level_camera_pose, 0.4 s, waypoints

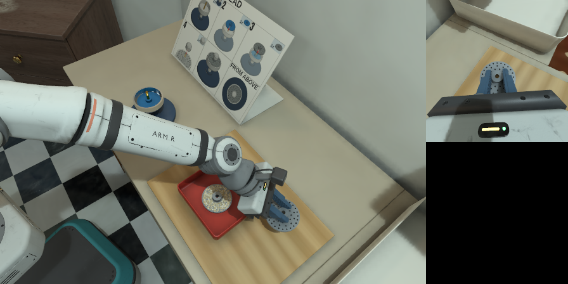R 165 612 218, 67 70 -24, -33 0 -94, 23. Camera 709, 1 83 55, 100 -1 0
R541653305567570476467500406023

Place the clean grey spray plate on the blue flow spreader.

R523649323569570484478499402000
